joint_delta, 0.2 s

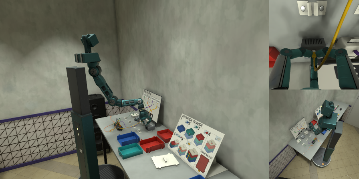R joints 46 20 73 -28 -80 -79, 396 -359 54, 36 -7 -93, 72 66 23, 5, tips 0 -13 136, 11 7 136, -5 3 131. Torso joints 781. Base. Camera -809 -1590 825, 64 74 -23, 75 -66 -6

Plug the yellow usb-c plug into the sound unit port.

R500563399512475490495t500506497i491493493m503498497 B500500500
